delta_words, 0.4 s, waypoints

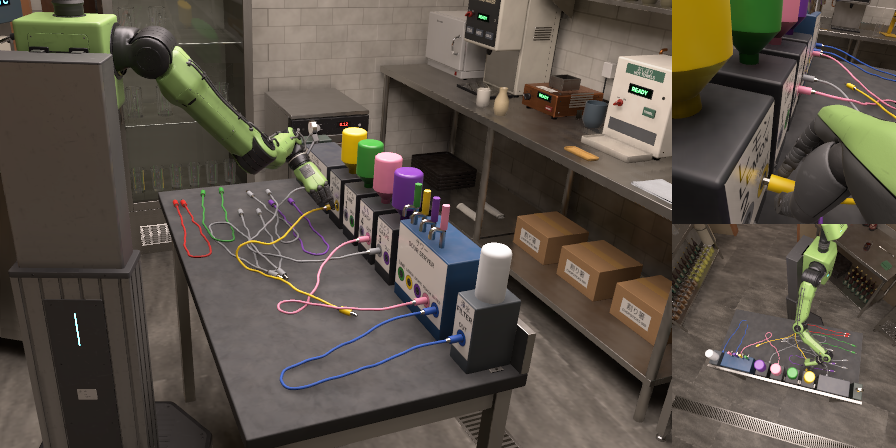R 11 767 1779, 45 89 10, 32 -5 -95, 6, tips 8 34 124, 15 64 126, 7 45 63, -10 43 56. Base. Camera 845, 2 42 91, 100 -4 0

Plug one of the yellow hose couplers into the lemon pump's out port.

R left 23 down 3 near 11 tipaway 5 ccw 14 tipright 3 open 6t506494501i500502499m499498510r500498510 B500500500
